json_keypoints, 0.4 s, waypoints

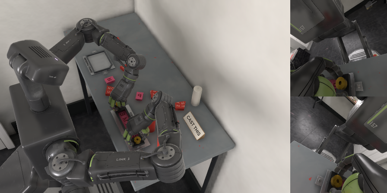R 326 -106 61, 1 0 -100, -99 14 -1, 36, tips 15 21 124, 24 73 125, 7 72 125, -10 40 65, -22 40 59. L 329 103 60, 0 0 -100, 91 41 0, 37, tips 15 -21 124, 24 -73 125, 6 -72 125, -10 -40 65, -21 -39 59. Base. Camera 78 -719 1116, 27 59 -76, 91 -42 0
{"right": {"points": [325.3, -106.7, 181.1, 354.1, -110.2, 61.2, 298.2, -102.0, 60.9], "thumb": [14.6, 21.1, 123.8], "index": [24.0, 72.7, 125.2], "middle": [6.5, 72.5, 125.2], "ring": [-9.9, 40.5, 65.3], "little": [-21.7, 39.5, 59.0]}, "left": {"points": [328.4, 102.3, 179.8, 354.4, 114.3, 59.9, 302.7, 91.2, 59.7], "thumb": [15.3, -21.0, 124.4], "index": [24.3, -72.8, 125.1], "middle": [6.2, -72.4, 125.4], "ring": [-9.8, -40.5, 64.9], "little": [-21.0, -39.0, 58.8]}, "base": [0.0, 0.0, 0.000]}

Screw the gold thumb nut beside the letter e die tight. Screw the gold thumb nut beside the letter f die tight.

{"right": {"points": [324.9, -104.4, 180.5, 346.2, -88.1, 60.7, 305.6, -119.7, 60.3], "thumb": [14.6, 25.1, 123.9], "index": [24.0, 68.7, 125.2], "middle": [6.5, 68.5, 125.2], "ring": [-9.9, 40.5, 66.1], "little": [-21.5, 39.5, 58.4]}, "left": {"points": [327.4, 104.4, 179.9, 334.9, 129.1, 60.0, 320.4, 80.6, 59.8], "thumb": [15.3, -26.0, 124.4], "index": [23.3, -68.8, 125.1], "middle": [6.2, -68.4, 125.4], "little": [-20.7, -39.0, 59.2]}, "base": [-0.5, 0.2, -0.001]}
